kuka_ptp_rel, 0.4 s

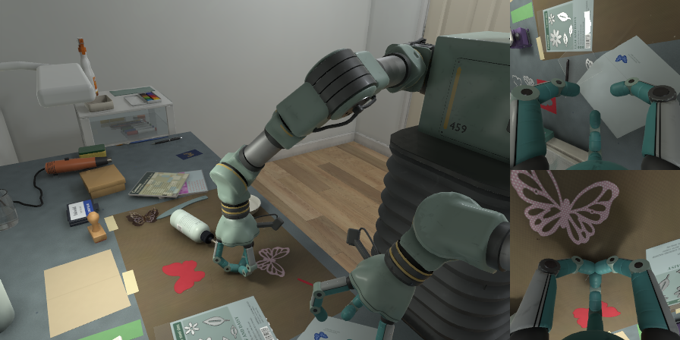R joints 98 -23 141 89 68 55 69, 521 -211 753, 1 10 -99, 81 58 7, 0, tips 0 -8 132, 7 4 133, -6 4 132. L joints 83 37 -103 121 -150 71 -81, 492 73 850, 40 -30 -86, -87 -43 -25, 49, tips 0 32 133, 28 -16 133, -28 -16 133. Torso joints 341. Camera 791 353 1325, -43 -78 -45, -88 48 -1

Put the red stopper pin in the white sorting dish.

R: PTP_REL {A1 5.04, A2 0.69, A3 -0.44, A4 6.09, A5 -0.17, A6 1.93, A7 -3.82}
R: SET_middle({middle_x -1.5, middle_y 0.2, middle_z 0.8})
L: GRIP(49.1)
